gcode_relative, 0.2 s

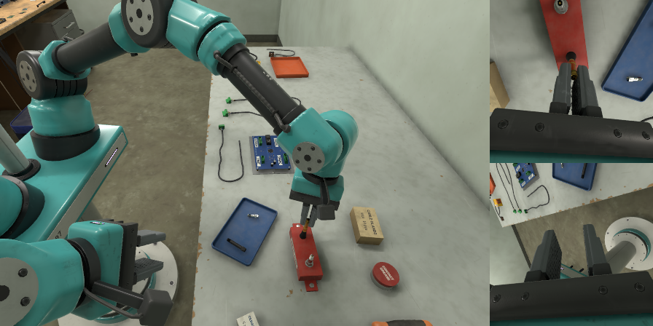R 475 -281 211, 34 63 -70, 2 -75 -66, 30. L 735 -109 87, -5 -26 -97, -98 22 -1, 6. Camera 623 -452 565, -6 71 -70, 100 10 2

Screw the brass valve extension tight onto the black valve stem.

T2 G91 G1 X0.0 Y0.0 Z0.0 A0.0 B0.0 C0.0 S0.4
